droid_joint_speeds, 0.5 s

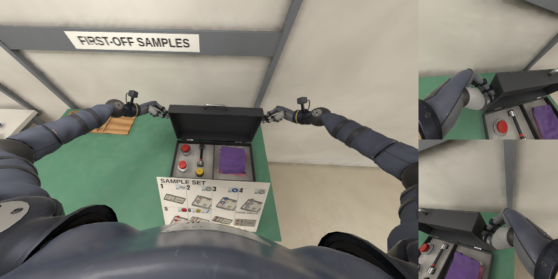R joints 58 53 -79 75 121 -30 9, 615 -224 1088, -12 73 -67, 99 3 -14, 0, tips 15 41 124, 23 49 125, 6 49 125, -10 41 60, -22 41 55. L joints 51 60 -72 81 118 -29 12, 591 273 1091, -5 -74 -67, -99 -6 14, 0, tips 15 -42 123, 23 -51 125, 6 -49 125, -10 -41 61, -22 -41 55. Torso joints 941. Base. Head 6 57. Camera 121 7 1638, 54 5 -84, 10 -100 0

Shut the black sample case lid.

[-0.06, 0.18, -0.04, 0.29, -0.08, 0.13, 0.11, 1.00, 0.000, 0.000, 0.000, 0.000, 0.000, 0.000, 0.000, 0.000, 0.000, 0.000, 0.000, 0.000, 0.000, 0.000, 0.000, -0.09, 0.17, -0.02, 0.27, -0.05, 0.13, 0.08, 1.00, 0.000, 0.000, 0.000, 0.000, 0.000, 0.000, 0.000, 0.000, 0.000, 0.000, 0.000, 0.000, 0.000, 0.000, 0.000, 0.000, 0.000, 0.000, 0.000, 0.00, 0.00]
